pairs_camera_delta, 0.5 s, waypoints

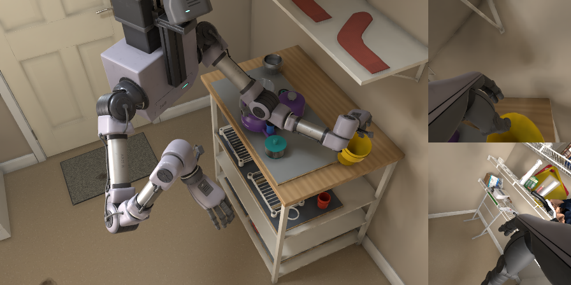R 1 199 1289, 5 66 75, 80 42 -42, 96, tips 15 -12 123, 26 105 124, 5 106 125, -16 106 122, -40 102 103. L 599 -53 1695, 37 47 80, -42 85 -31, 40, tips 15 -19 124, 23 -74 125, 5 -75 126, -11 -40 67, -27 -38 60. Base. Camera 1464, -4 -66 -75

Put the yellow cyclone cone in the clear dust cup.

R: position x=+0 y=+0 z=+0 | L: position x=+16 y=-1 z=+17 rotation rx=+2.1 ry=+1.9 rz=+1.5 grip=-7 thumb thumb_x=+0 thumb_y=-5 thumb_z=-1 index index_x=+0 index_y=+3 index_z=+0 middle middle_x=+0 middle_y=+4 middle_z=-1 ring ring_x=+0 ring_y=+0 ring_z=-1 little little_x=+0 little_y=+1 little_z=+0 | base forward=+0 left=+0 turn_left=+0.0
